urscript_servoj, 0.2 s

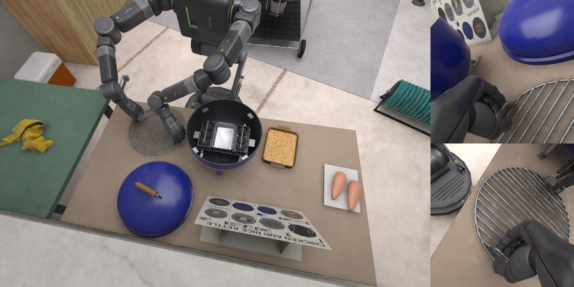R joints 87 34 -101 67 105 -69 -63, 539 -223 35, -3 -39 -92, -7 92 -38, 14, tips 15 32 124, 21 61 125, 4 61 125, -12 63 121, -28 63 110. L joints 87 -2 -110 55 63 -89 124, 593 50 34, 0 0 -100, -49 -87 0, 14, tips 15 -32 124, 21 -62 125, 4 -61 125, -12 -62 121, -27 -64 109. Torso joints 245. Base. Camera 978 461 973, -41 -20 -89, -38 92 -3
servoj([1.5163, 0.5866, -1.7566, 1.1661, 1.8276, -1.2109, -1.1049]) # right
rq_move(219) # right
set_thumb([0.015, 0.032, 0.124]) # right
set_index([0.021, 0.061, 0.125]) # right
set_middle([0.004, 0.061, 0.125]) # right
set_ring([-0.012, 0.063, 0.121]) # right
set_little([-0.028, 0.063, 0.110]) # right
servoj([1.5237, -0.0301, -1.9202, 0.9651, 1.0975, -1.5573, 2.1658]) # left
rq_move(217) # left
set_thumb([0.015, -0.032, 0.124]) # left
set_index([0.021, -0.062, 0.125]) # left
set_middle([0.004, -0.061, 0.125]) # left
set_ring([-0.012, -0.062, 0.121]) # left
set_little([-0.027, -0.064, 0.109]) # left
set_torso([0.245])
set_base([0.000, 0.000, 0.0000])

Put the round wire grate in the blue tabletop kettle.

rq_move(241) # right
set_thumb([0.015, 0.036, 0.124]) # right
set_index([0.021, 0.056, 0.125]) # right
set_middle([0.004, 0.056, 0.125]) # right
set_ring([-0.012, 0.059, 0.121]) # right
set_little([-0.028, 0.057, 0.110]) # right
rq_move(236) # left
set_thumb([0.015, -0.036, 0.124]) # left
set_index([0.021, -0.058, 0.125]) # left
set_middle([0.004, -0.056, 0.125]) # left
set_ring([-0.012, -0.057, 0.121]) # left
set_little([-0.027, -0.058, 0.109]) # left
set_base([0.000, 0.000, 0.0001])
